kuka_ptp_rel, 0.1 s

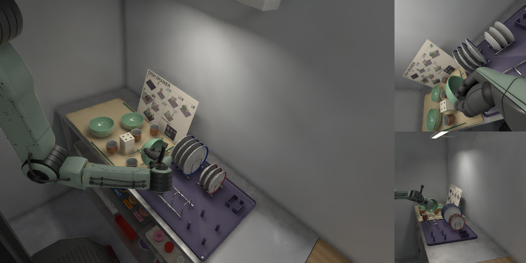R joints 42 0 95 58 -103 21, 456 -38 1023, -7 97 -23, 80 -8 -59, 0, tips 20 48 148, 30 67 150, 8 65 149, -14 51 67. Torso joints 832. Base. Camera 60 -622 1729, 59 51 -63, 74 -65 16

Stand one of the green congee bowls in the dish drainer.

PTP_REL {A1 2.01, A2 0.11, A3 -0.93, A4 1.04, A5 -0.38, A6 -0.06}
GRIP(0.2)
